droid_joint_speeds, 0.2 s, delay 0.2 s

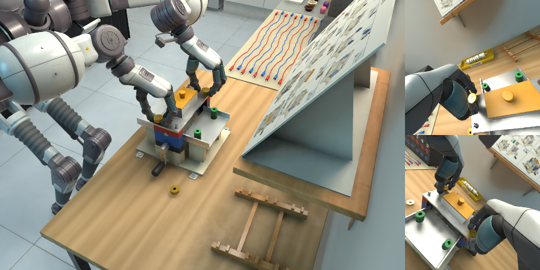R joints 148 50 -101 127 71 -71 67, 665 -96 974, 1 -2 -100, 97 24 0, 25, tips 21 36 153, 34 81 155, 9 82 155. L joints 131 41 -82 117 62 -97 87, 725 91 974, -2 -2 -100, -97 -26 2, 25, tips 22 -37 152, 33 -83 154, 9 -83 154. Torso joints 284. Base. Camera 1121 -716 1607, -32 65 -68, 89 45 1

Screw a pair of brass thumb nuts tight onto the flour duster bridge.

[0.10, -0.13, -0.09, 0.11, -0.33, -0.40, 1.01, 1.00, 0.011, 0.118, -0.040, -0.008, -0.056, -0.019, -0.009, -0.057, -0.023, 0.04, 0.23, -0.03, 0.13, -0.02, 0.62, -0.84, 1.00, 0.006, -0.052, -0.038, -0.005, 0.030, -0.016, -0.005, 0.023, -0.017, 0.000, 0.001, 0.000, 0.01]
